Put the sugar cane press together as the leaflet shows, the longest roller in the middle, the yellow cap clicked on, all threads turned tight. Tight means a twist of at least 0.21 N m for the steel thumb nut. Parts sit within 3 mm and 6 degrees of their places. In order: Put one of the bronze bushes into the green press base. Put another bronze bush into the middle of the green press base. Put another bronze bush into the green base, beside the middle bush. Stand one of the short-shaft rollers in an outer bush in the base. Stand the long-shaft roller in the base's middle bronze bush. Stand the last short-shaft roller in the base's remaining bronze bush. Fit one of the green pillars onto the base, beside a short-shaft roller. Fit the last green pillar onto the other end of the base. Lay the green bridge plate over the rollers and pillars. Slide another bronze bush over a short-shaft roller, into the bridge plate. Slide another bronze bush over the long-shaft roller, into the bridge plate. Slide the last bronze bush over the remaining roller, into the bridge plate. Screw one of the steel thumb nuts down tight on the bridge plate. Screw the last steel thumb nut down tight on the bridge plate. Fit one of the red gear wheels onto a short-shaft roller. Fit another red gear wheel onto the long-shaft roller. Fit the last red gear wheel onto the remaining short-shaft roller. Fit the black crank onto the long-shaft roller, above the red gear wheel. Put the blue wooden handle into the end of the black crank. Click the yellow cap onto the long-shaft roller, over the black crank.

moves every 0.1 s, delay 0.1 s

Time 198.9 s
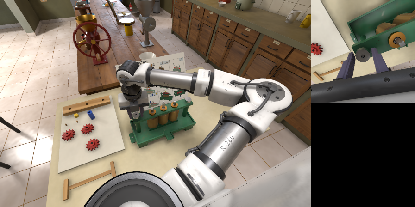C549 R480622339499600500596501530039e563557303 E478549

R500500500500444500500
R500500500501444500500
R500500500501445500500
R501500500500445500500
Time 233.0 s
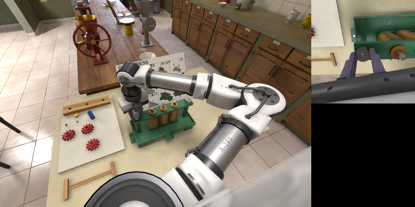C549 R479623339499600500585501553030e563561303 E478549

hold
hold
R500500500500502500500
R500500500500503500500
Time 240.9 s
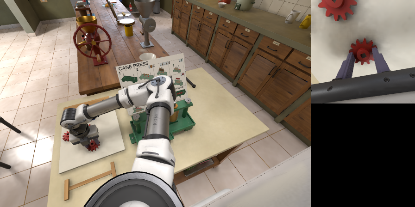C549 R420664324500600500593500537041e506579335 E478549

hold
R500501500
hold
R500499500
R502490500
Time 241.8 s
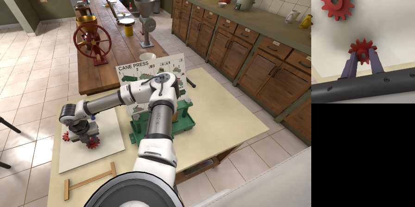C549 R423656325499600500593501538027e511574335 E478549

R539458511
R541461511
R541461511499499499500
R542461512
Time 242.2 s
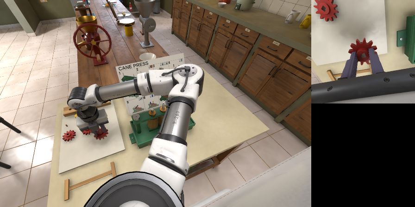C549 R438639329499600500592501539027e528563329 E478549

R542462512500498500500
R543463513
R543464512e537489471
R545467513500499499500
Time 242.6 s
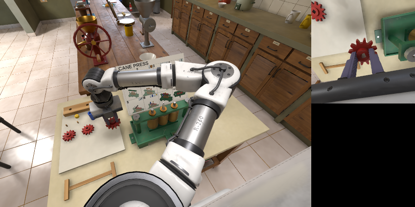C549 R456623334499600500591501541027e545555318 E478549

R547472514
R551479516500499499500
R553487516500499500500
R553496516500499500500
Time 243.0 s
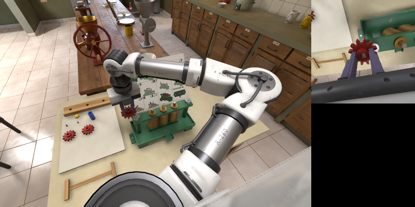C549 R475612340499600500591501542027e559553305 E478549

R550503515500499500500
R538508511
R524510507
R510507503
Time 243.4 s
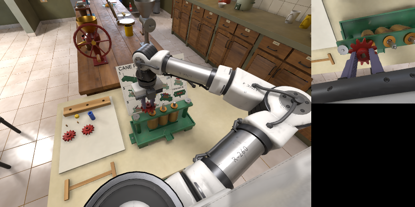C549 R495612345499600500590501544027e569556293 E478549

hold
R500500500
hold
R500500500500499500500
R500501499
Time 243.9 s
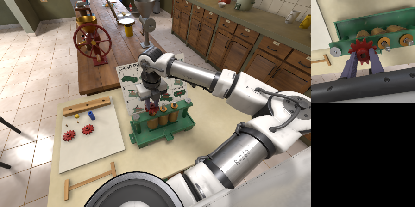C549 R497614346499600500590501544027e570557292 E478549

R501504499500498500500
R501505499
R500505499
R500505500
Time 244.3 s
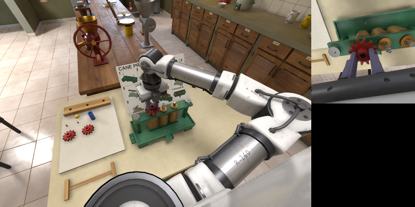C549 R498616346499600500589501546027e570558292 E478549

R500505500
R500505500
R500505500
R499506500
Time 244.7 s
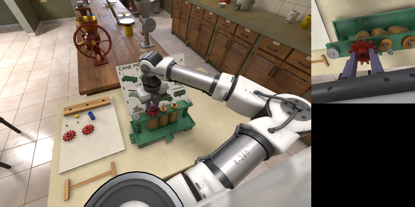C549 R498618346499600500589501546027e571559292 E478549

R499506500
R500506500
R500504500
hold
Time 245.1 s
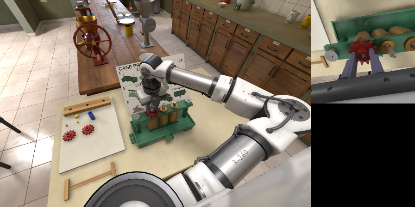C549 R497621346499600500589501546027e571560292 E478549

R500501500
hold
hold
R500499500
hold
hold
hold
R500500500500500500513
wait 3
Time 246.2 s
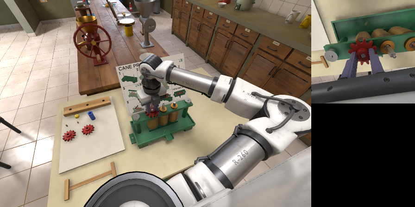C549 R497621346499600500589501546032e571560292 E478549

hold
hold
R500498500
R498489500
R493482500
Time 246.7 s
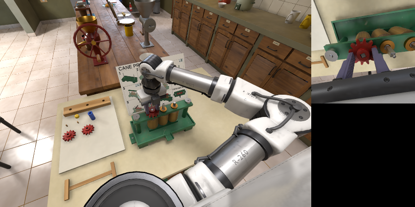C549 R497620346499600500589501546040e571560292 E478549

R476483500500501500500
R460491500
R449500500500501500500
R447508500500501500500
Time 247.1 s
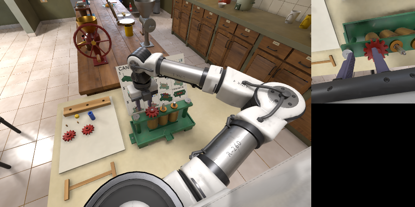C549 R486615346499600500589501545040e566556298 E478549

R446512501500501500500
R447514501500502500500
R448517500
R449519500e460509531
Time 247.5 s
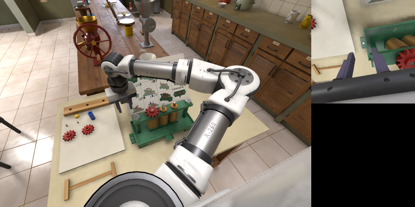C549 R464620346500600500590500543040e551556314 E478549

R450522500500501500500e459513529
R451524501e459514526
R453527500500502501500e457516523
R454528500
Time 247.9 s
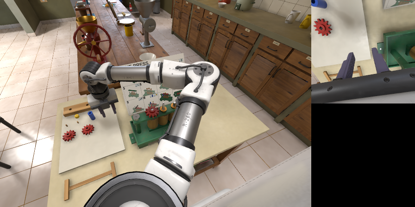C549 R444629346500600499591500542040e534560326 E478549

R455530500
R455531501501501500500
R456532501
R456532500500501500500
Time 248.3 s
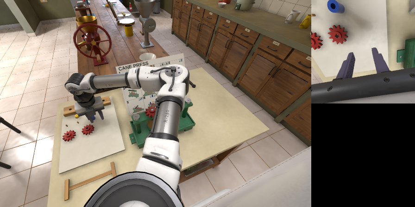C549 R426642346500600500592500540040e516567333 E478549

R459531500500501501500
R462530500500502501500
R472525501
R481519500
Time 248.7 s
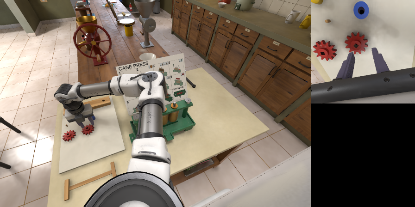C549 R410655346500600499592500538040e499575336 E478549

R491509500
hold
hold
hold
hold
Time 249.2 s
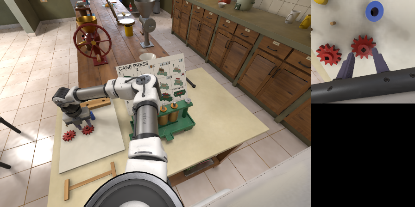C549 R406658346500600500593500538040e493578336 E478549

R500501500
R500507501
R501514502
R501516501
R500513501
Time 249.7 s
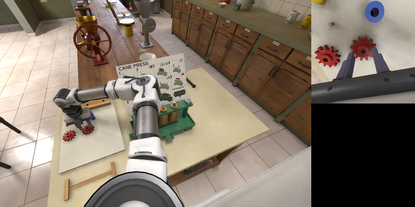C549 R406661347500600500592500538040e493579336 E478549

hold
R500502500
hold
hold
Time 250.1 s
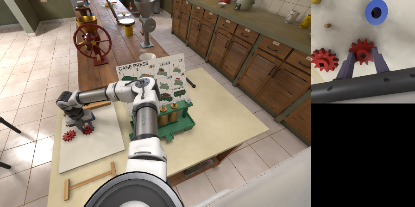C549 R406664347500600500592500538040e493581336 E478549

R500500500500500500460
hold
hold
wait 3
R501499500
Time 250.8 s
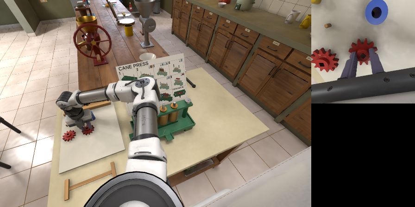C549 R406664347500600500592500538027e493581336 E478549

R505490500500501500500
R511479501500503500500
R523469502500505500500
R534464501500507500500
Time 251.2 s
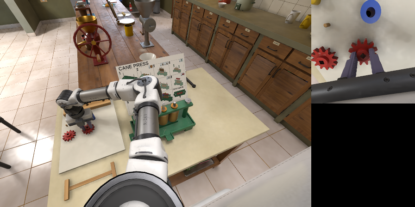C549 R409661347500600500593500536027e496579336 E478549

R542463501500508500500
R545464502500508499500e544481493
R545465502500508499500e544483490
R545465502500508500500e543481487
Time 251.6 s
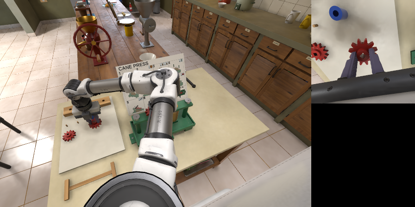C549 R424647348500600500596500526027e512571335 E478549

R545465502500508500500e543479484
R545463502500508500500
R545464502499508500500
R546465502499508499500
